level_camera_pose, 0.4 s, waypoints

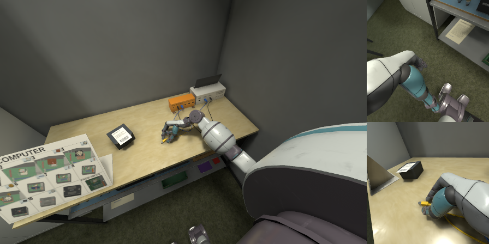R -115 678 446, -45 69 -56, -77 0 63, 9, tips 23 36 154, 23 76 155, 9 54 93. L -234 845 -150, 47 88 7, 88 -47 6, 119, tips 21 14 152, 30 -130 154, 6 -130 154. Base. Head -31 49. Camera 1496, 0 75 66, 100 0 0
R471670362455569444423500563009t500500500i500500500m500500500 L442711212547588507588453506119t500500500i500500500m500500500 B500500500 E500500

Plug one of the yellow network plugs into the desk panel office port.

R471670362454570445423500563000t499508500i502489500 L441711212
